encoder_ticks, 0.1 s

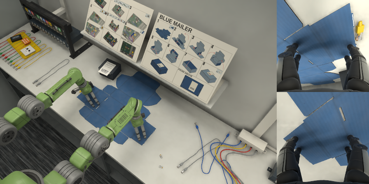R joints 3 49 32 2 26 -95 -27, 690 -239 866, 6 -4 -100, 60 80 0, 126, tips 18 -75 146, 18 75 146, -18 74 147, -18 -74 147. L joints -2 48 25 14 35 -88 -102, 734 139 870, 22 -16 -96, 61 80 0, 126, tips 18 74 146, 18 -75 146, -18 -74 147, -18 74 147. Torso joints 709. Base. Camera 108 -607 2168, 50 31 -81, 52 -85 0
2081,2600,2412,2074,2347,968,1743,126,18,-75,146,18,75,146,-18,74,147,-18,-74,147,2029,2594,2329,2206,2447,1052,891,126,18,74,146,18,-75,146,-18,-74,147,-18,74,147,709,0,0,2048

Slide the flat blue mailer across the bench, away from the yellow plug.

2084,2588,2418,2075,2346,974,1738,126,18,-73,147,18,74,147,-18,74,147,-18,-74,147,2028,2587,2330,2207,2446,1055,891,126,18,74,147,18,-74,147,-18,-74,147,-18,74,147,708,-6,-4,2047
